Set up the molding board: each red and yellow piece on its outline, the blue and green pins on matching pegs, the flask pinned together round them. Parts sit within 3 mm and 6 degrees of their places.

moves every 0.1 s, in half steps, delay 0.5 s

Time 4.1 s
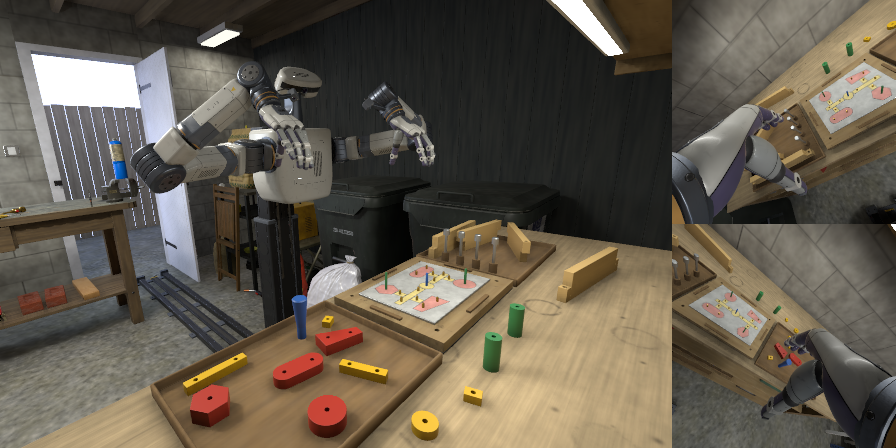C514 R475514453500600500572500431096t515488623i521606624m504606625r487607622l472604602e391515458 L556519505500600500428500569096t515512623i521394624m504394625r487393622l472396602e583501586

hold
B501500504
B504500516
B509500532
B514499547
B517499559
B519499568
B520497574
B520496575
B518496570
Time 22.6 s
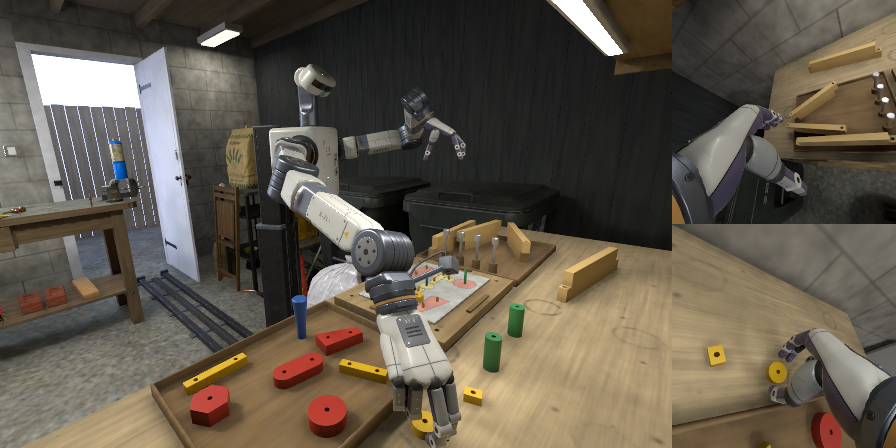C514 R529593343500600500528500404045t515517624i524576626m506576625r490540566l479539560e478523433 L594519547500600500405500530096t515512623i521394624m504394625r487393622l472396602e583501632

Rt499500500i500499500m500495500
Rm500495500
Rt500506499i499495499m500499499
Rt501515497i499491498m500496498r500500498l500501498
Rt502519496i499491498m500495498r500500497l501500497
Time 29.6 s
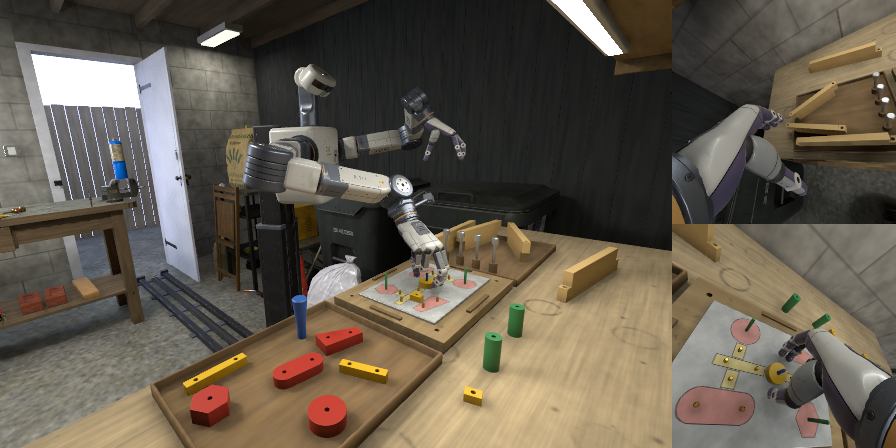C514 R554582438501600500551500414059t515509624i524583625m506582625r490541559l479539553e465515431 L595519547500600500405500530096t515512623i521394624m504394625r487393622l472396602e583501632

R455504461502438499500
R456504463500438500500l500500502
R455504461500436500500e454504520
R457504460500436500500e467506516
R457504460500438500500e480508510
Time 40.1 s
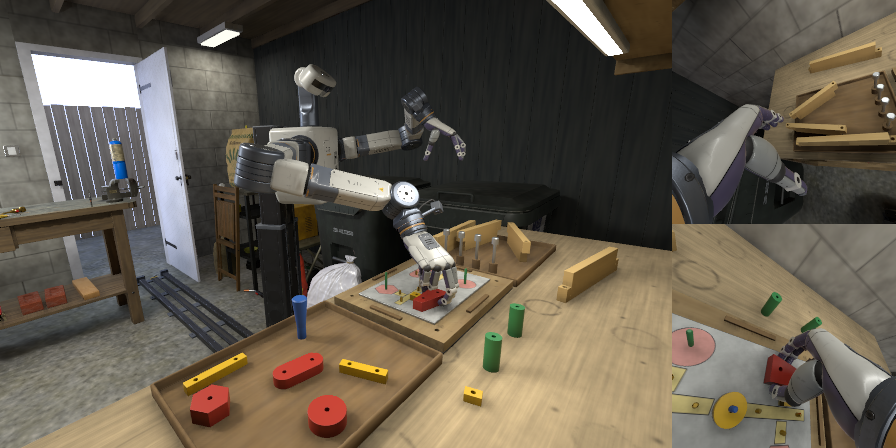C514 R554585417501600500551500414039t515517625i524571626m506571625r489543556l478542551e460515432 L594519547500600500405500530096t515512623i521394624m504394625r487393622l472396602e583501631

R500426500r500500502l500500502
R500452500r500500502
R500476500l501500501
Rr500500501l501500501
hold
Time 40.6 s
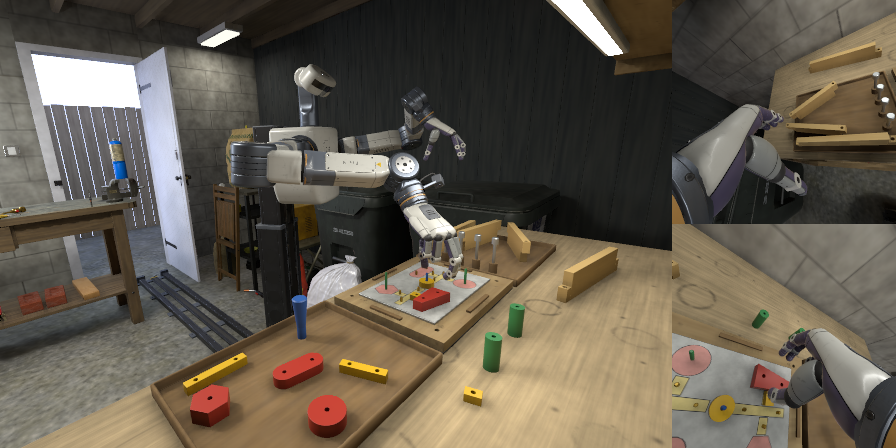C514 R554567417501600500551500414053t515512625i524581626m506580625r490540563l478539557e457513432 L594519547500600500405500530096t515512623i521394624m504394625r487393622l472396602e583501631

hold
B500500505
B500500519
B500500538
B500500550
B500500551
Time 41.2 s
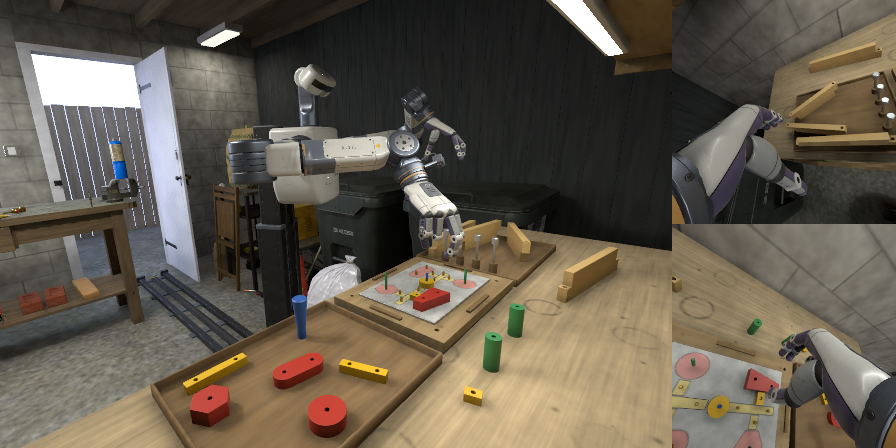C514 R554558417501600500551500414053t515512625i524581626m506580625r490540566l479539559e457511432 L594519547500600500405500530096t515512623i521394624m504394625r487393622l472396602e583501631

B500500541
B500500522
hold
hold
hold
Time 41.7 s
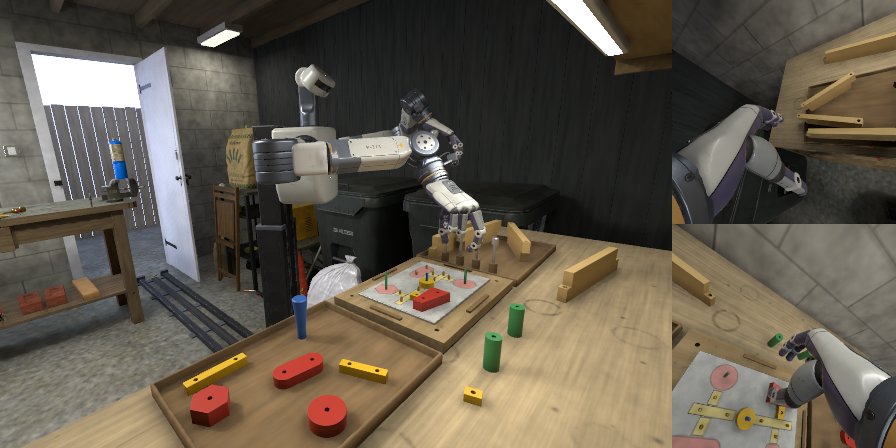C514 R571558428501600500560500420053t515512625i524581626m506580625r490540566l479539559e470511432 L597519561500600500402500519096t515512623i521394624m504394625r487393622l472396602e577501642

hold
hold
hold
hold
R496504485500506500500t500504500i500497500m500496500
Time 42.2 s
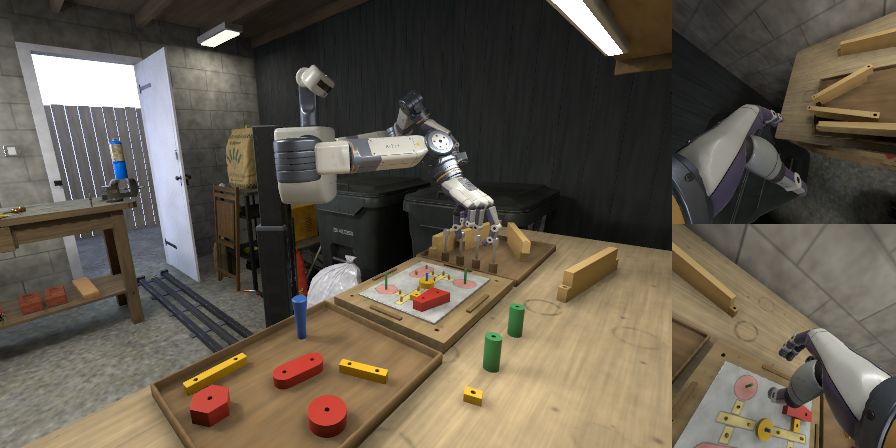C514 R579558434501600500564500423053t515512625i524581626m506580625r490540566l479539559e481511432 L597519568500600500401500514096t515512623i521394624m504394625r487393622l472396602e572501650

R489508468500514500500t500505500i500495500m500495500
R479514444500524500500
R471520423500532500500t501505499i500497499m500497499
R467524408500538500500t501500500i500499500m500499500
R465526402500542500500t501500500m500501500
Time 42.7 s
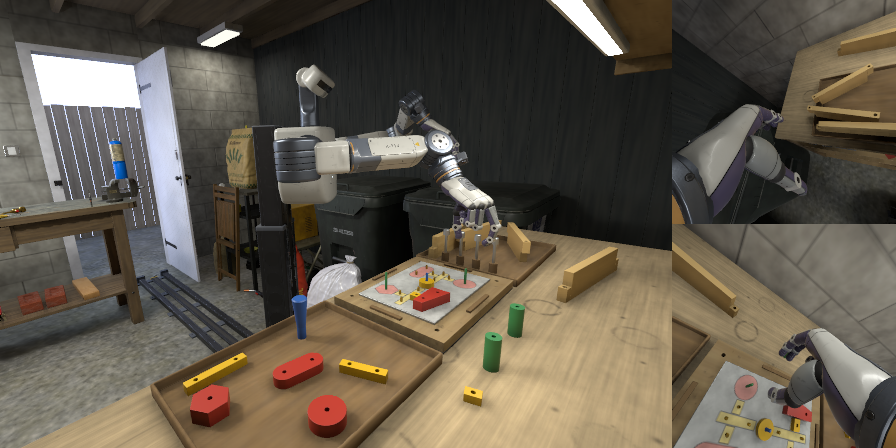C514 R579558434501600500564500423053t515512625i524580626m506580625r490540566l479539559e481511432 L597519569500600500401500514096t515512623i521394624m504394625r487393622l472396602e572501650

R465526400498542501500t500499500
R464528398498544501500
R464526398500542500500
R465526400500542500500
R463526400498542501500
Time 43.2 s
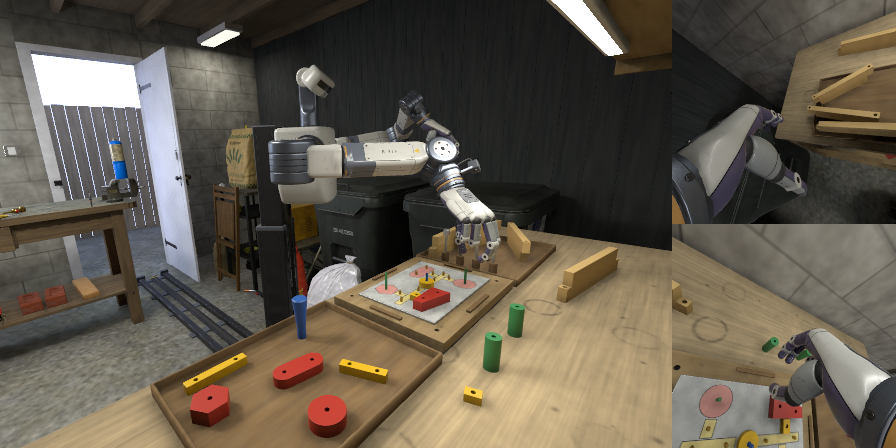C514 R572562416501600501543500410042t515518624i524575625m506575625r490540566l479539559e478512432 L597519569500600500401500514096t515512623i521394624m504394625r487393622l472396602e572501650

R465526400499544502500
R465526400498544501500e540502503
R465526402500542500500e551500504
R466528404498540501500
R469530407498538501500
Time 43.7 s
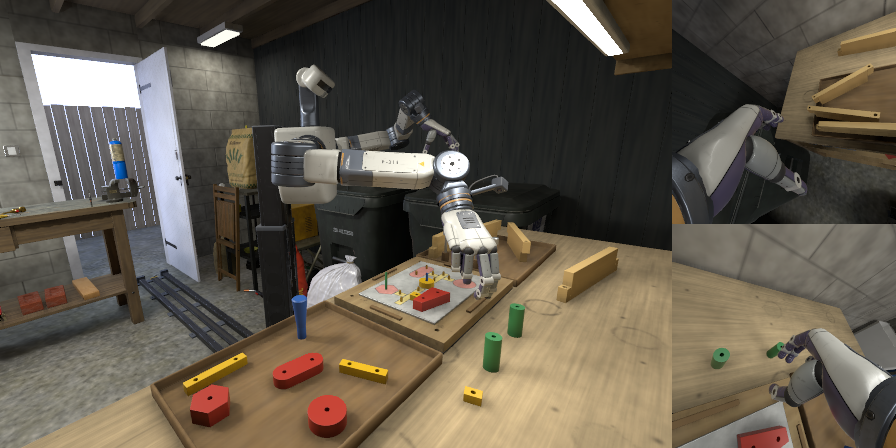C514 R563569390501600501506501400043t515518624i524575626m506576625r490540566l479539559e479513432 L597519569500600500401500514096t515512623i521394624m504394625r487393622l472396602e572501650

R476542424498532501500
R481552441498526501500
R490552465498514501500
R496542487498506501500
R499524498
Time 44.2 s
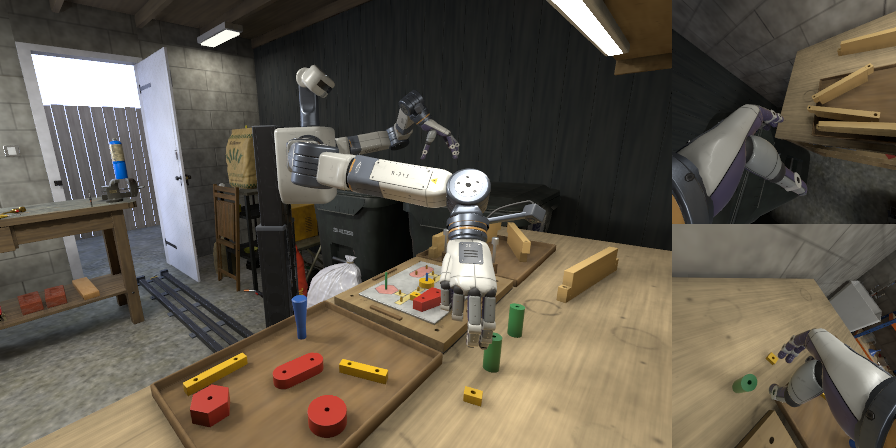C514 R554576365500600501469501405043t515518624i524575626m506576625r490540566l479539559e490515433 L597519569500600500401500514096t515512623i521394624m504394625r487393622l472396602e572501650

R500510500
R502502499
hold
hold
hold
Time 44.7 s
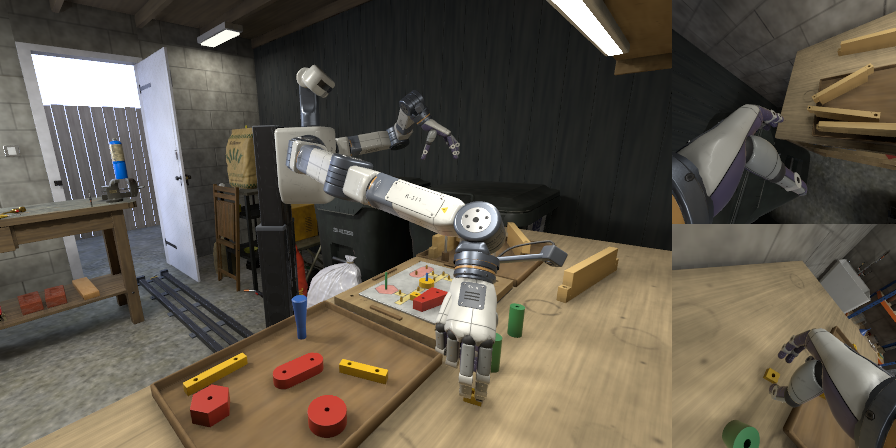C514 R550588355500600500455500411043t515518624i524575626m506576625r490540566l479539559e508523439 L598519569500600500401500514096t515512623i521394624m504394625r487393622l472396602e572501650

R501504502t500502500i500496500m500498500
R499510502t500505500i500494500m500495500
R499520502i500494500
R501526502t500504500i500494500m500495500
R502524501t500504500i500494500m500495500
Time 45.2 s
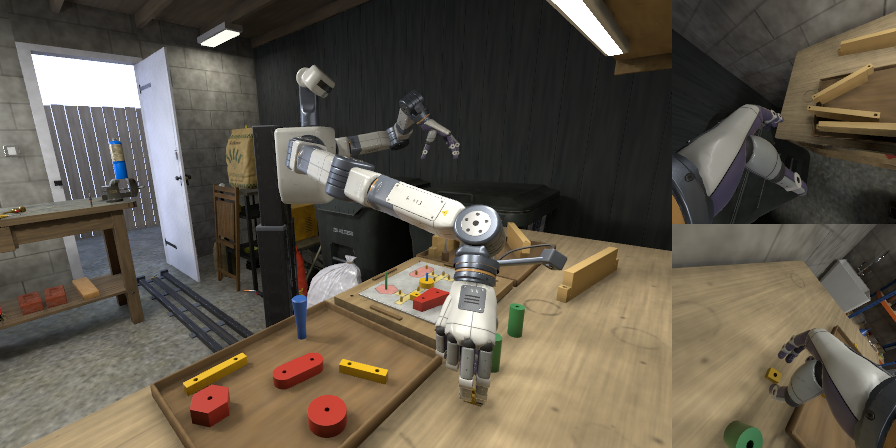C514 R550588354500600500455500411043t515518624i524575626m506576625r490540566l479539559e509523440 L597519569500600500401500514096t515512623i521394624m504394625r487393622l472396602e572501650

R500516500t499504500i500494500m500495500
Rt499504500i500493499m500495500
Rt500504500i500493499m500495500
Rt500505500i500494500m500495500
Rt500505500i500496500m500495500
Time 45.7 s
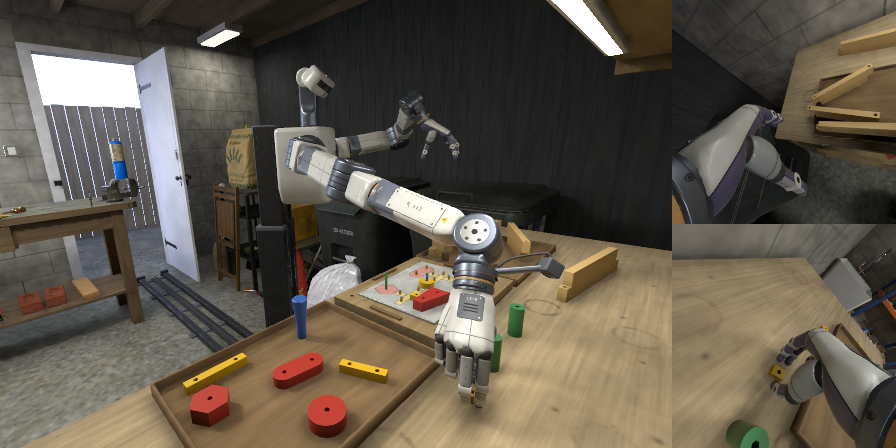C514 R550592355500600500455500411031t516523624i524567626m506570625r490540566l479539559e509525440 L597519569500600500401500514096t515512623i521394624m504394625r487393622l472396602e572501650

Rt500499500i500501500m500495500
Rt500502500i500499500m500499500
Rt501510497i499494498m500498498r500500499
Rt502519494i498490497m500495497r500500497l500500497
Rt502523492i498488496m500491496l501500497
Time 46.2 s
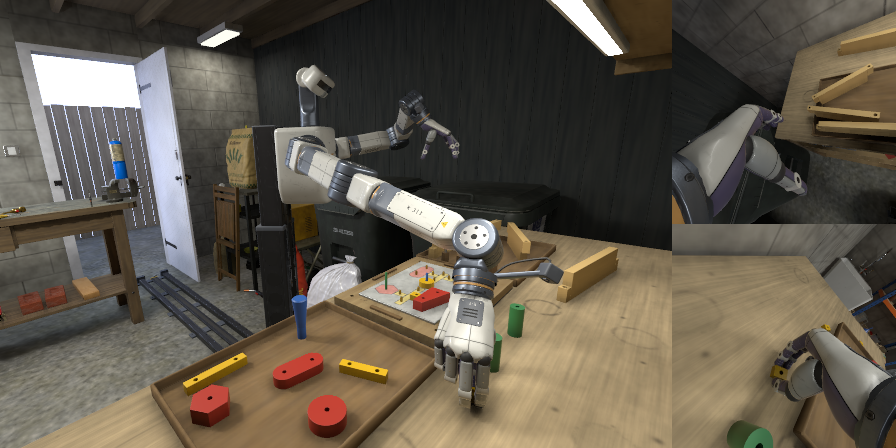C514 R550594355500600500455500411017t515528625i524558626m506562625r490540566l479539559e510527441 L597519569500600500401500514096t515512623i521394624m504394625r487393622l472396602e572501650

Rr500500497
Ri497487495r500500497l501501498
R500494500t503521493i497488495m499490496l500500498
R500482500r500500497l500500498
R499464504500494500500m499491496l500500498
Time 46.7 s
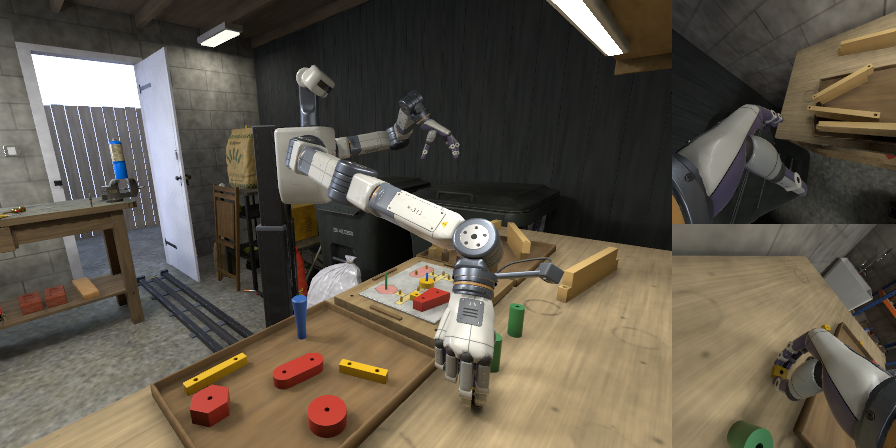C514 R550594355500600500455500411013t515531624i524558626m506560625r490540564l479539557e510527441 L597519569500600500401500514096t515512623i521394624m504394625r487393622l472396602e572501650

R498450513500484500500r500501497l500501498
R492444523502474499500
R490458538502460499500
R489474549500448500500t504521493r500501499l500501499
R490488557500440500500
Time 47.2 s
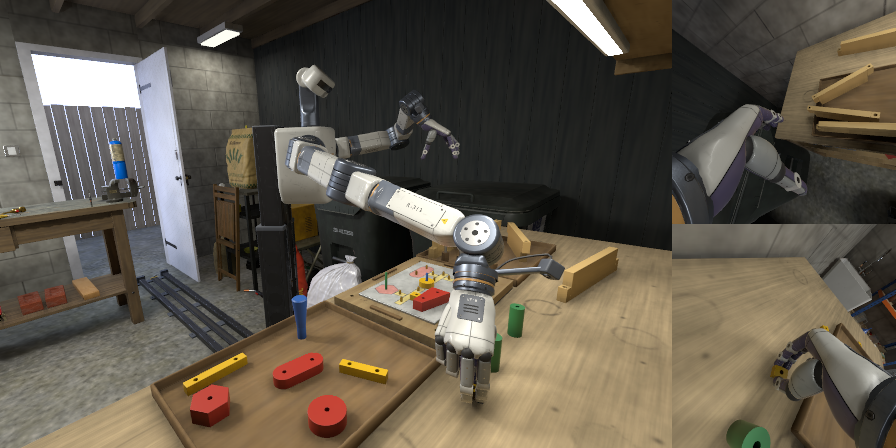C514 R551590355500600500456500410013t514531624i524557626m507560625r490540559l479540554e507524439 L598519569500600500401500514096t515512623i521394624m504394625r487393622l472396602e572501650

R490492559501440498500
R490496559502438499500r500501499l500501499
R490496559502438499500
R490496557502438499500
R490494559502436499500
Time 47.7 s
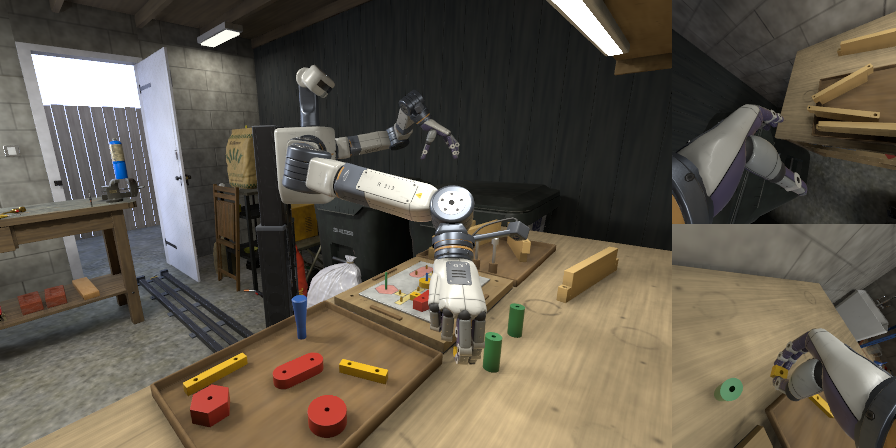C514 R548581364499600499486499401013t515531624i524557626m506560625r490541557l478541552e485517433 L597519569500600500401500514096t515512623i521394624m504394625r487393622l472396602e572501650

R490494557502438499500e436494510
R490496557502438499500e443498510
R490496557502438499500e450500513
R490496557502438499500
R490496557502438499500
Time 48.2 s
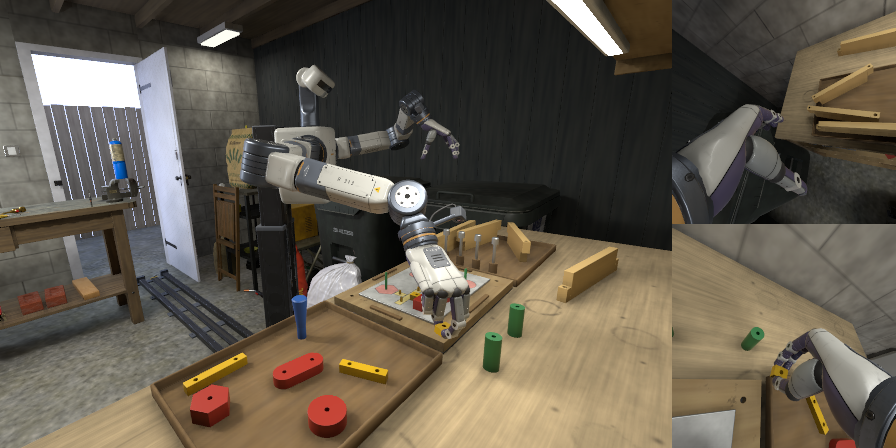C514 R546579380500600499544500410013t515531624i524557626m506560625r490542556l478542551e459512434 L597519569500600500401500514096t515512623i521394624m504394625r487393622l472396602e572501650

R490494557502438499500
R490494557502438499500
R490496557502438499500
R492496557504438499500
R492494557504438499500e490518503 Le500500500
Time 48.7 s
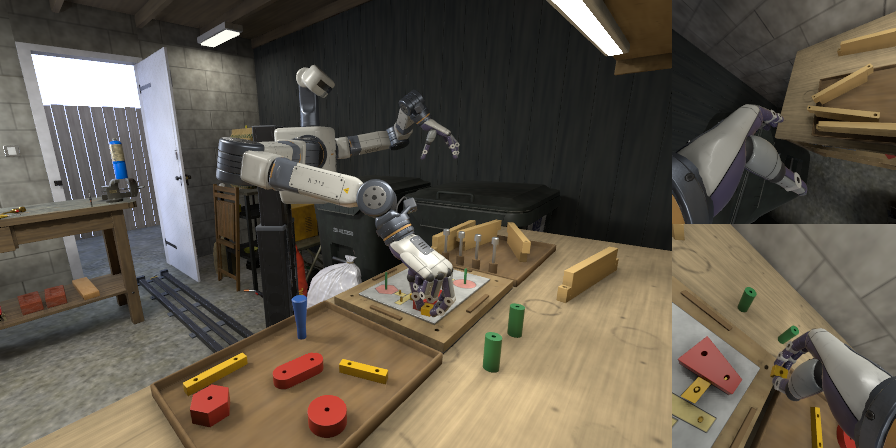C514 R543578394500600500581500442013t515531624i524557626m506560625r490542556l478542551e449511436 L597519569500600500401500514096t515512623i521394624m504394625r487393622l472396602e572501650

R490494557502436499500
R490494557502436499500
R490496557502438499500
R492500559502438501500
R493508554502442501500
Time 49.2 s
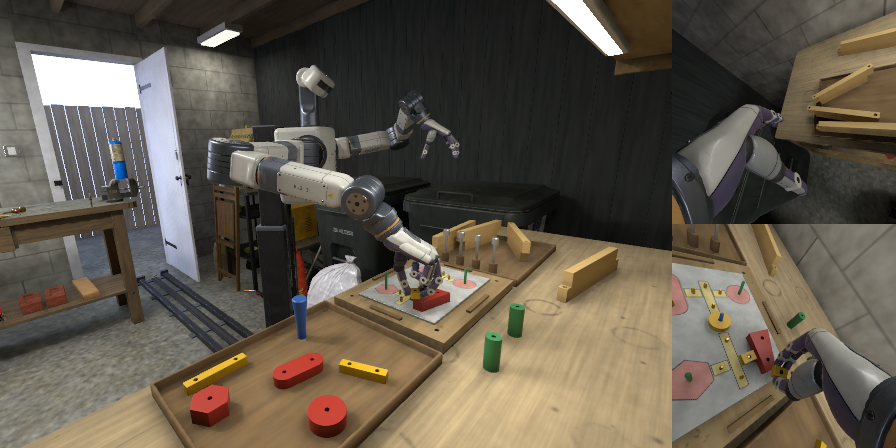C514 R540577408500600500600500492013t515531624i524557626m506560625r490542556l478542551e443511438 L597519569500600500401500514096t515512623i521394624m504394625r487393622l472396602e572501650

R493518546502450501500
R494526529500468500500
R497528511
R499520502
hold
